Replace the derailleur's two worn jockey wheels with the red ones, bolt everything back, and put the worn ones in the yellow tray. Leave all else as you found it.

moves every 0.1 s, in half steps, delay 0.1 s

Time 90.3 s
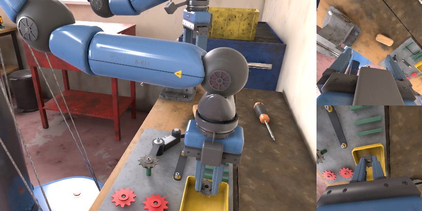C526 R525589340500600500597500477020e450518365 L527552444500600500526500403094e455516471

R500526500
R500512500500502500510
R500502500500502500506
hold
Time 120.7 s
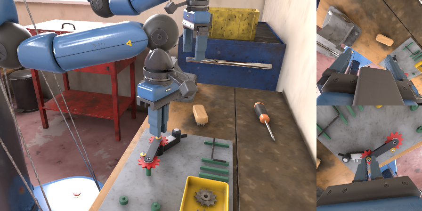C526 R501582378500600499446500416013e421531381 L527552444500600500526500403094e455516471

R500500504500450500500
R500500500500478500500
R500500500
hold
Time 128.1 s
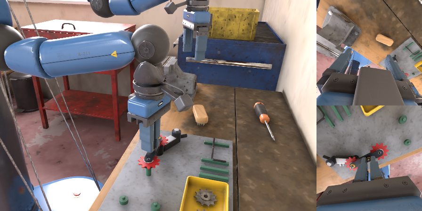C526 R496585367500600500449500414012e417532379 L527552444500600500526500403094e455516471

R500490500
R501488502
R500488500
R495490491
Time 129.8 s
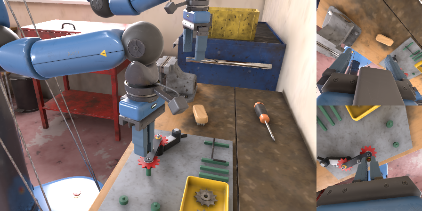C526 R493583360500600500449500414012e415532378 L527552444500600500526500403094e455516471

R507512496
R503510498
R500506500
R500504500
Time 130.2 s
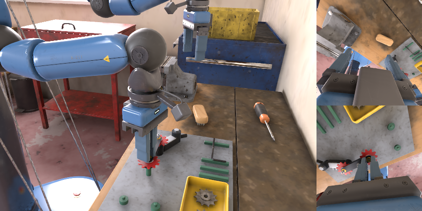C526 R495586359500600500449500414012e417532378 L527552444500600500526500403094e455516471

hold
hold
R500500500500500500510
R500500500500500500506
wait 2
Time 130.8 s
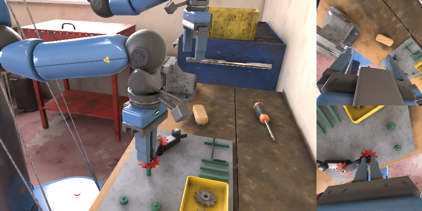C526 R494586359500600500449500414012e417532378 L527552444500600500526500403094e455516471

hold
hold
hold
hold
R500500500500500500497
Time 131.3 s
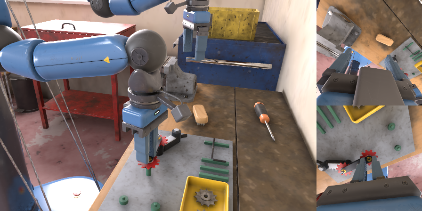C526 R495586359500600500449500414018e417532378 L527552444500600500526500403094e455516471

hold
R500500500500500500497
hold
R498500501500500500504
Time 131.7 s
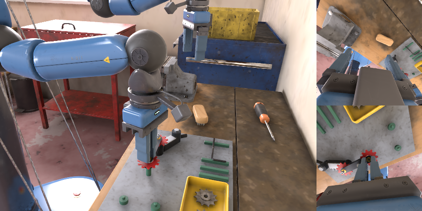C526 R495586359500600500449500414012e417532378 L527552444500600500526500403094e455516471

hold
hold
hold
hold
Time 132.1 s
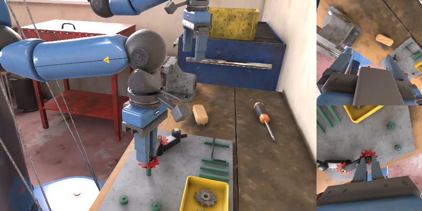C526 R494586359500600500449500414016e417532378 L527552444500600500526500403094e455516471

hold
R500494500
R500486500
R500478500
R500472500500502500500
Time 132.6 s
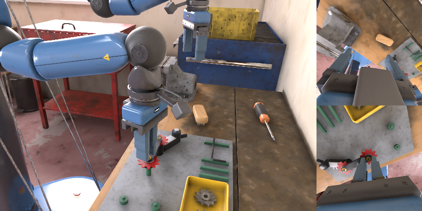C526 R494584359500600500449500414016e417532378 L527552444500600500526500403094e455516471

R500470500500514500500
R500474500500530500500
R500482500500552500500
R501490502500572500500
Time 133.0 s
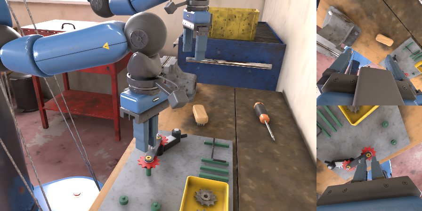C526 R494578359500600500435500424016e417532378 L527552444500600500526500403094e455516471

R500496504500588500500
R499500505500596500500
R499500505500598500500
R500500507500600500500
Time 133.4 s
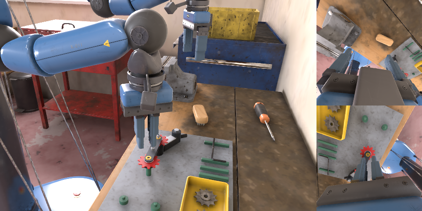C526 R494578360500600500402500480016e417532378 L527552444500600500526500403094e455516471

R501500509500600500500
R499500510500600500500
R499498510499600498500
R499498510500600496500
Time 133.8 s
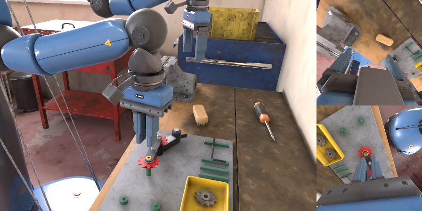C526 R494578362500600500415500553016e417532378 L527552444500600500526500403094e455516471

R500500512498600489500
R500500512496600481500
R499500510495598473500
R499500510495596465500
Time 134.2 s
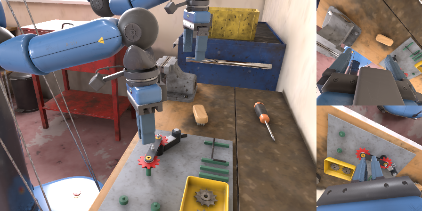C526 R495578364509599494475508597016e413533380 L527552444500600500526500403094e455516471

R499500510497590457500
R501500509498580450500
R500500507496560447500
R500498507491538447500
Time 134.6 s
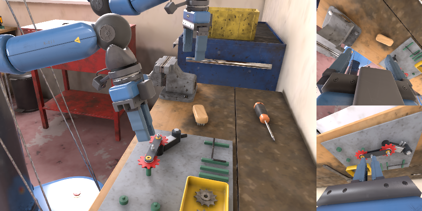C526 R495578366534592479540506591016e398533382 L527552444500600500526500403094e455516471

R500500507484520451500
R499500505479506457500
R500502504475500459500
R501504502475500459500
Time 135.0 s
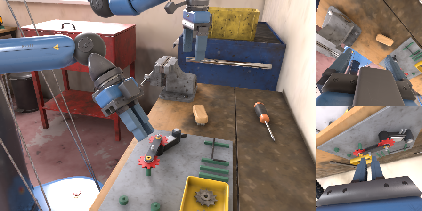C526 R494578368560571463553500585016e382531379 L527552444500600500526500403094e455516471

R501506502475500459500
R500506500475500459500
R500506500476500461500
R501506502479500466500
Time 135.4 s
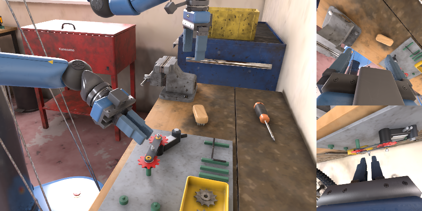C526 R494579368577542452553500585016e376530374 L527552444500600500526500403094e455516471

R501504502483500473500
R500504500487500478500
R500504500491500485500
R500502500495500491500
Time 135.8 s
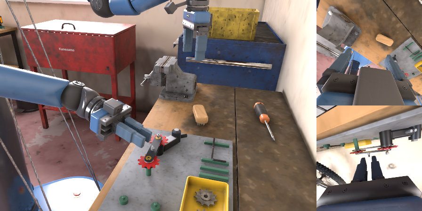C526 R494581368583520449552500585016e380530373 L527552444500600500526500403094e455516471

hold
hold
hold
hold
R503500498
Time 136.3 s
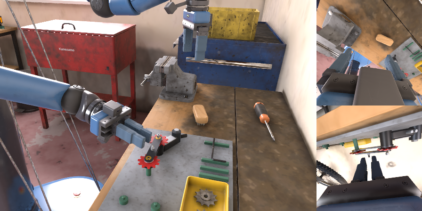C526 R494581368584518448552500585016e381531374 L527552444500600500526500403094e455516471

R507502496
R510504494
R512504493
R512502493
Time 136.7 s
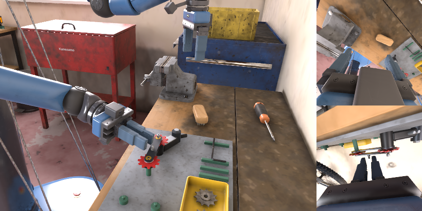C526 R496582367584518448553500585016e382531374 L527552444500600500526500403094e455516471

R512502493
R509502495
R505502497
R505500497
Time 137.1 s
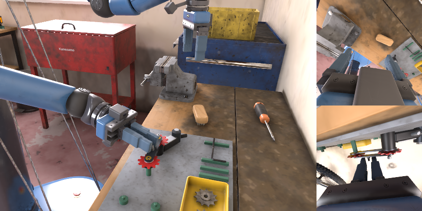C526 R499582366584518448552500585016e383531376 L527552444500600500526500403094e455516471

hold
hold
R500500500
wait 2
R500498500500500500497
R500498500500500500496
hold
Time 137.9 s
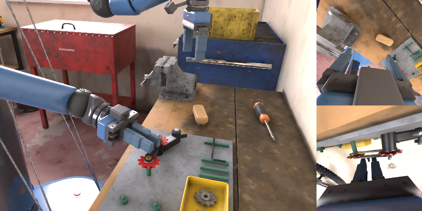C526 R499582366584518448552500585016e384532376 L527552444500600500526500403094e455516471

hold
hold
R500500500500500500497
hold
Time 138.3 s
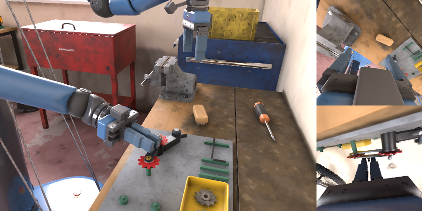C526 R499582366584518448552500585012e384532376 L527552444500600500526500403094e455516471

R500500500500500500497
hold
hold
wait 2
R500496500
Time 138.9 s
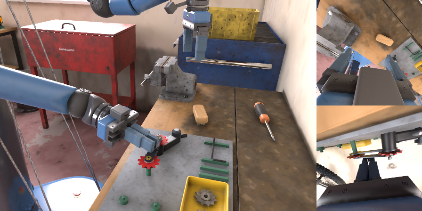C526 R499582366584518448552500585007e384532376 L527552444500600500526500403094e455516471

R500492500
R500488500
R498486501501500502500
R497486499503500505500
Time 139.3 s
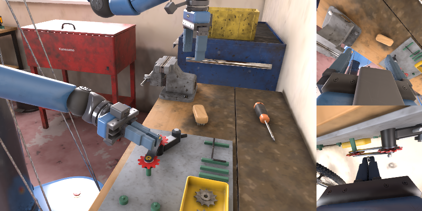C526 R499581366584518448553500585007e383531376 L527552444500600500526500403094e455516471

R499488498506500510500
R500490500510500517500
R500494500513500522500
R500498500517500527500
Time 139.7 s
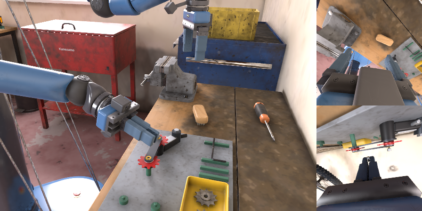C526 R499578366581529450553500585007e380531376 L527552444500600500526500403094e455516471

R500500500520500533500
R502500499522500536500
R503500501521498539500
R505500501517492544500
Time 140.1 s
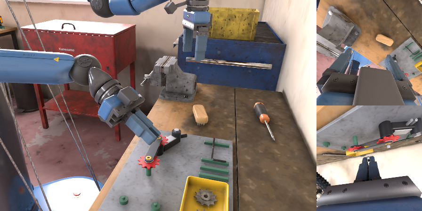C526 R499578365571555456552501585007e380531378 L527552444500600500526500403094e455516471

R509500504512486547500
R513502506507476550500
R516502504506468552500
R520500502506464552500
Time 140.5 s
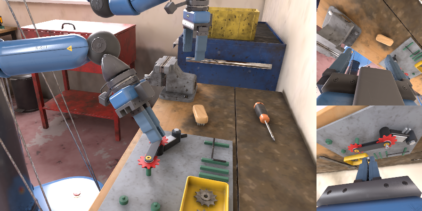C526 R502578366551580469538511592007e390533381 L527552444500600500526500403094e455516471

R521500504505460551500
R521500504507458547500
R523498503511458545500
R523498503512458539500
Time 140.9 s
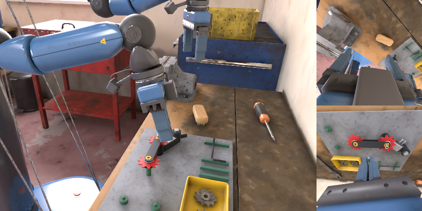C526 R506578367525596486504514599007e410533381 L527552444500600500526500403094e455516471

R523498503511456533500
R522500501508456525500
R520500502507456519500
R518500503506456513500
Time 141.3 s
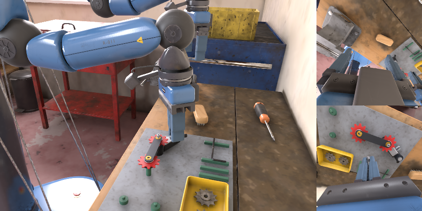C526 R512578367505600497469504595007e428529378 L527552444500600500526500403094e455516471

R515502502504456507500
R511510503502456503500
R508518502500456500500
R504528500499458498500
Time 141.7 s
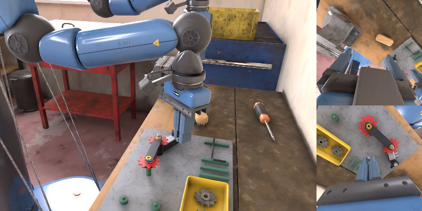C526 R515580368499600500439499579007e436527377 L527552444500600500526500403094e455516471

R502534499499464498500
R500538500500474500500
R500538500500484500500
R500536500500492500500
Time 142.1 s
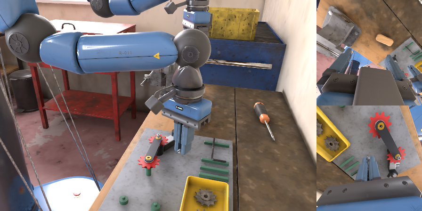C526 R515588367500600500422500562007e436526377 L527552444500600500526500403094e455516471

R500532500
R500522500
R500514500
hold
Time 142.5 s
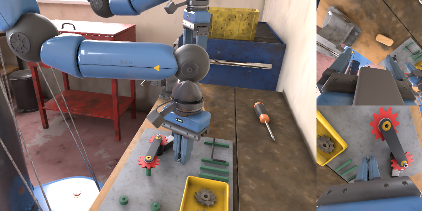C526 R515594367499600500421499561007e437526377 L527552444500600500526500403094e455516471

hold
hold
hold
R500504500
R500508500
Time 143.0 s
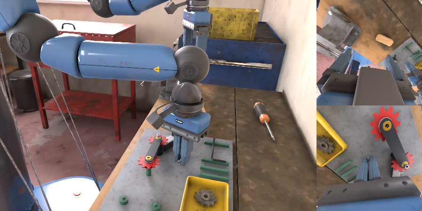C526 R515595367500600500421500561007e437526377 L527552444500600500526500403094e455516471

R500510500
R498510501
R498506501
R500504500500500500510
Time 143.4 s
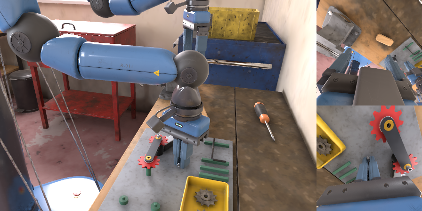C526 R515597367500600500421500561007e437526377 L527552444500600500526500403094e455516471

hold
hold
hold
hold
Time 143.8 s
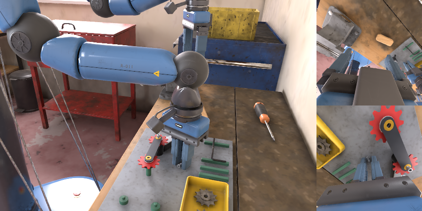C526 R515597368500600500421500561017e437526377 L526552444500600500526500403094e455516471

hold
hold
hold
R500494500
R500486500500502500500
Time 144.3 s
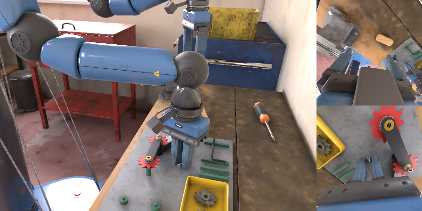C526 R515597367500600500421500561017e437526377 L527552444500600500526500403094e455516471

R499480498500514500500
R496480498500532500500
R496486498500562500500
R495494496500590500500
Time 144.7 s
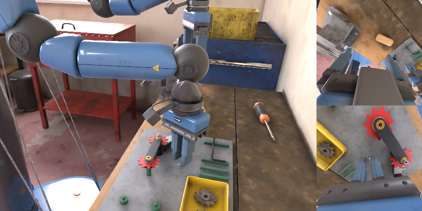C526 R515593367500600500433500574017e436526377 L527552444500600500526500403094e455516471

R496498493500604500500
R496500493500606500500
R494500494500606500500
R493500492500606500500
